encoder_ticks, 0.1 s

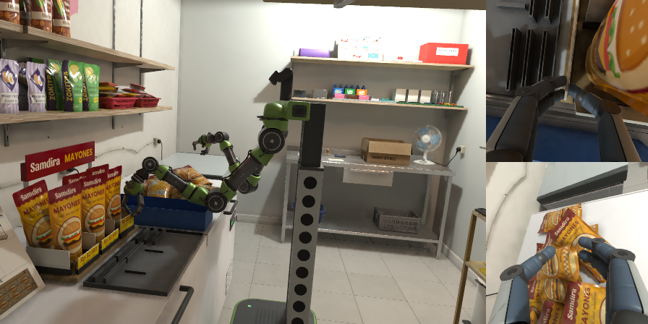R joints 29 20 127 12 -69 132, 588 -525 1104, 49 -60 -63, -87 -26 -43, 34, tips 0 -26 146, 12 25 146, -12 25 146. L joints 7 32 90 -16 -84 162, 669 379 931, -11 41 -91, 99 4 -10, 0, tips 0 8 144, 12 -7 146, -12 -7 145. Torso joints 548. Base. Camera 14 1954 1477, 11 -98 -17, -99 -12 6
2380,2274,3491,2184,1261,3547,34,0,-26,146,12,25,146,-12,25,146,2127,2416,3068,1870,1093,3891,0,0,8,144,12,-7,146,-12,-7,145,548,0,0,2048

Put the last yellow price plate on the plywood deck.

2380,2274,3491,2184,1261,3547,34,0,-27,145,12,25,146,-12,26,146,2124,2408,3067,1871,1102,3898,0,0,-9,135,12,8,139,-12,8,137,548,0,0,2048
